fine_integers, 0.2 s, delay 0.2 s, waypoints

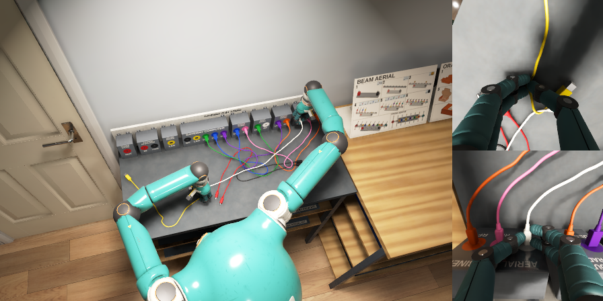R 361 -716 72, 5 -2 -100, 37 93 -1, 5, tips 0 -11 144, 12 11 147, -12 10 146. L 364 -117 17, 0 -1 -100, 98 19 0, 0, tips 0 8 146, 12 -4 147, -12 -5 147. Base. Camera -154 212 1384, 39 -35 -85, -64 -77 2
36123,-71556,7222,5892,30339,-236,509,0,-1146,14447,1151,1112,14687,-1152,1034,14605,36406,-11658,1732,20004,24205,-98,0,0,765,14590,1152,-420,14706,-1151,-516,14720,0,0,0

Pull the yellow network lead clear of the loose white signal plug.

36943,-71709,7187,5900,30201,-229,0,0,1792,12600,1152,-1554,13277,-1151,-1296,13390,39668,-6968,2787,20053,24236,-125,72,0,-771,13855,1152,702,14183,-1151,605,14196,-18,-40,-1
